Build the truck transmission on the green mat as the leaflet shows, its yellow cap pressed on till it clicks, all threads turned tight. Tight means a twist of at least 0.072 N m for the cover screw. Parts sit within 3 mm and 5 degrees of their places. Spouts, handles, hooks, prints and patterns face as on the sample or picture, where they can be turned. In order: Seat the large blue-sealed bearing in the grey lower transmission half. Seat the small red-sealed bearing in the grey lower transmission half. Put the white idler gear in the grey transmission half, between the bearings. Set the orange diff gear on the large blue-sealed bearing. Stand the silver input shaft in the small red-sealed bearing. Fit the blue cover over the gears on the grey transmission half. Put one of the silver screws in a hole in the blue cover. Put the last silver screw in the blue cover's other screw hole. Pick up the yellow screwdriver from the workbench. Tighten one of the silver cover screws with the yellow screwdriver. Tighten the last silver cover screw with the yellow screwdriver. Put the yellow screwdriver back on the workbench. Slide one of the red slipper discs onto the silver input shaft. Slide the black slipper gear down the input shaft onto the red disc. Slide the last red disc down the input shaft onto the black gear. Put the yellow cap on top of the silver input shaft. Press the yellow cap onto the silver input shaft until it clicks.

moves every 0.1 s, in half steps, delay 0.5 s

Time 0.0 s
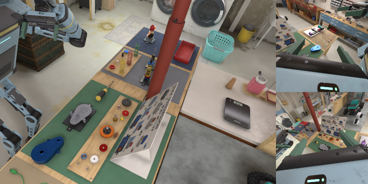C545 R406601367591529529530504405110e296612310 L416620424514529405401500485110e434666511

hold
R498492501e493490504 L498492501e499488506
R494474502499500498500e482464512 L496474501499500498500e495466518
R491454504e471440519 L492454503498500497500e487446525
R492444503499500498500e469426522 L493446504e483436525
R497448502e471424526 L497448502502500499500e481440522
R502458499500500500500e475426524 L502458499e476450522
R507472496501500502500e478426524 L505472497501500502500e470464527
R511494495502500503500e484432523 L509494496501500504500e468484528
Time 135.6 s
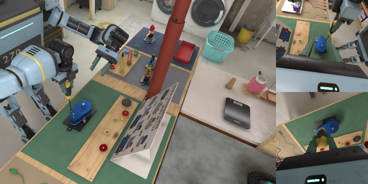C545 R445672404500600500531500595032e403617339 L474659424457561434416500555055e465664518

R500508500500542500500
R502506499500586500500
R502506499500606500500e500490500
R499504498499610498500
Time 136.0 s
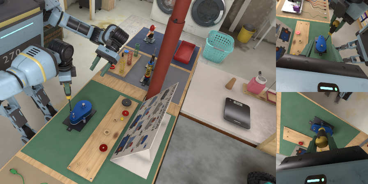C545 R445672404500600501458500591032e403619339 L474658424457561434416500555055e465664518

R499504498500610497500
R499504498502610499500
R500504497502610499500
R499504498500610500500e498488501
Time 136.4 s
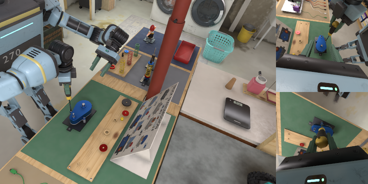C545 R445673404500600500497500600032e403618339 L474659424457561434416500555055e465664518

R499504498500610500500
R497504500499610498500
R497504500499610498500
R497504500502610499500e498488501
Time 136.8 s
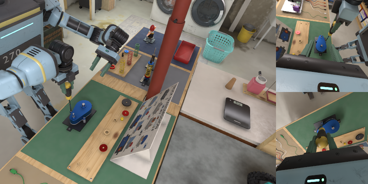C545 R445673403500600499572500570032e403617339 L474658424457561434416500555055e465664518

R499504498502610499500
R497504500500610500500
R498504501500610500500
R498504501500610500500e500486503
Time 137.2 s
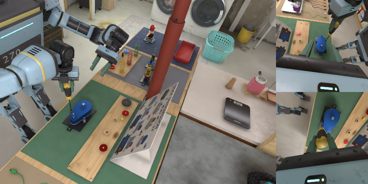C545 R445673403500600499600500494032e402614340 L474658424457561434416500555055e465664518

R498504501500610500500
R498504501500610500500
R498504501500610500500
R498504501500610500500e497484503
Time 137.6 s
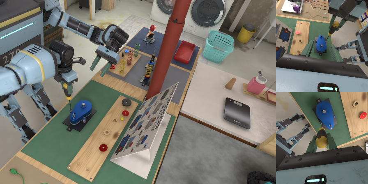C545 R445673403499600500571500429032e402612340 L474659424457561434416500555055e465664518

R498504501500610500500
R500504500500610500500
R501504502500610500500
R500504500500602500500e499480508
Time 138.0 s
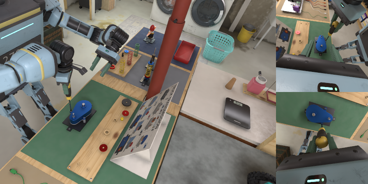C545 R444673404499600500496500400032e402609340 L474658424457561434416500555055e465664518

R500504500500564500500
R500504500500524500500
hold
hold
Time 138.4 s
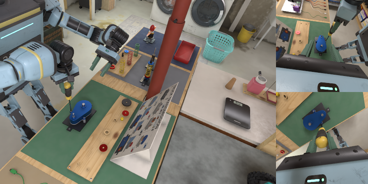C545 R445673404499600501417500444032e401605341 L474658424457561434416500555055e465664518

R499498498500484500500
R499492498498464501500
R499490498500436503500
R500496500500408503500
